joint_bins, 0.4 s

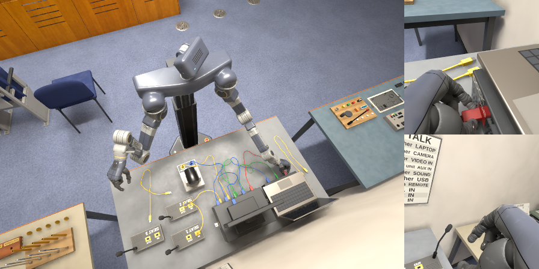R joints 53 53 -3 120 20 -113 22, 410 -470 476, 47 -2 -88, 61 -72 34, 18, tips 15 24 124, 15 70 126, 6 44 74, -10 40 66, -21 39 59. L joints 44 36 -49 48 -22 -45 122, 615 487 42, 61 1 -79, 2 -100 0, 1, tips 8 -39 122, 15 -65 126, 6 -45 63, -10 -43 56, -22 -42 51. Torso joints 711. Base. Camera 736 -200 1477, -40 16 -90, 38 93 0

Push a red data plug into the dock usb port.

129 128 129 130 129 127 128 48 128 128 128 128 128 128 128 128 128 128 128 128 128 128 128 140 123 121 137 130 128 124 0 128 128 128 128 128 128 128 128 128 128 128 128 128 128 128 128 128 128 128
